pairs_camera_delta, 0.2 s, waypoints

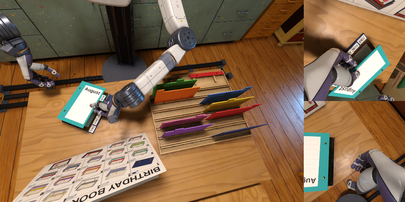R -430 -97 610, 54 24 81, -63 75 20, 31, tips 15 24 124, 21 70 125, 4 70 125, -13 71 121, -27 73 109. L -256 20 607, -95 -20 24, -5 -67 -74, 0, tips 18 -44 122, 21 -57 124, 5 -54 122, -12 -57 121, -28 -59 109. Base. Camera 656, 8 -39 -92

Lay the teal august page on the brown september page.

R: grip=-1 thumb thumb_x=+0 thumb_y=+0 thumb_z=+0 index index_x=+0 index_y=+0 index_z=+0 little little_x=+0 little_y=+0 little_z=+0 | L: position x=+0 y=+1 z=+2 rotation rx=-0.5 ry=+0.4 rz=-0.2 thumb thumb_x=+2 thumb_y=-23 thumb_z=-13 index index_x=-1 index_y=+13 index_z=-5 middle middle_x=+0 middle_y=+9 middle_z=-5 ring ring_x=+0 ring_y=+0 ring_z=+0 | base forward=+0 left=+0 turn_left=+0.0
